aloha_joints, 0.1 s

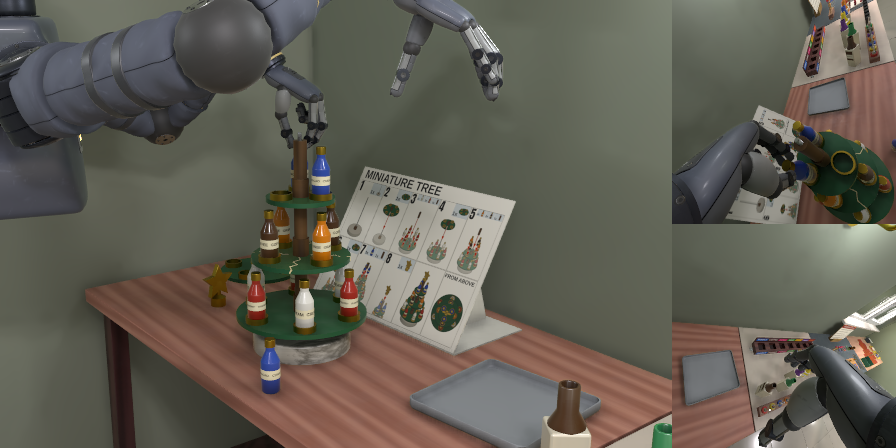R joints 114 60 -85 99 -108 97 -120, 554 -356 1294, 0 0 -100, 90 -44 0, 96, tips 15 -12 123, 21 106 124, 4 106 125, -13 107 122, -28 104 102. L joints 60 34 -40 115 60 -94 23, 519 111 1156, 0 0 -100, -82 58 0, 12, tips 15 -31 124, 24 -58 126, 7 -58 125, -10 -40 66, -22 -39 60. Torso joints 790. Base. Camera 34 -1324 1409, 35 90 -26, 93 -36 0
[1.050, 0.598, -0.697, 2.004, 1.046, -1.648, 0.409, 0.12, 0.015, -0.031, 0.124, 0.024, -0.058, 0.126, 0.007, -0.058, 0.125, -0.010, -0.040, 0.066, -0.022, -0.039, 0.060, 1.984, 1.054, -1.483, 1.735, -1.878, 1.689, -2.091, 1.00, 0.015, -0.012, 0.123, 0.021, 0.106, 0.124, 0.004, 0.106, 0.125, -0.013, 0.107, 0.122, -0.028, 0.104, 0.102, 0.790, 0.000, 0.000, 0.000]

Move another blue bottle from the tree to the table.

[1.049, 0.598, -0.697, 2.004, 1.046, -1.648, 0.409, 0.00, 0.016, -0.041, 0.122, 0.023, -0.053, 0.124, 0.007, -0.056, 0.124, -0.010, -0.040, 0.063, -0.021, -0.039, 0.057, 1.984, 1.054, -1.483, 1.735, -1.877, 1.690, -2.091, 1.00, 0.015, -0.012, 0.123, 0.021, 0.106, 0.124, 0.004, 0.106, 0.125, -0.013, 0.107, 0.122, -0.028, 0.104, 0.102, 0.790, 0.000, 0.000, 0.000]
